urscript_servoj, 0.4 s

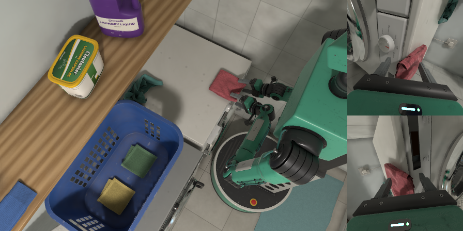R joints -44 -3 -1 116 -7 -12 -86, 331 -233 8, 86 -2 -51, -51 0 -86, 78. L joints 14 6 -94 92 -47 -78 6, 333 -135 9, 85 -20 -49, 50 0 87, 78. Torso joints 842. Base. Camera 293 577 1403, 19 -31 -93, -87 -49 -2
servoj([-0.7676, -0.0548, -0.0201, 2.0169, -0.1288, -0.2153, -1.5033]) # right
rq_move(74) # right
servoj([0.2509, 0.1085, -1.6384, 1.6012, -0.8246, -1.3645, 0.1040]) # left
rq_move(73) # left
set_torso([0.842])
set_base([0.000, 0.000, 0.0000])

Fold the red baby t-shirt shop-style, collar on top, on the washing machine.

servoj([-0.7362, -0.0589, -0.0180, 2.0098, -0.1127, -0.2393, -1.5224]) # right
servoj([0.2674, 0.1079, -1.6258, 1.5961, -0.8070, -1.3504, 0.0978]) # left
set_base([0.000, 0.000, -0.0001])
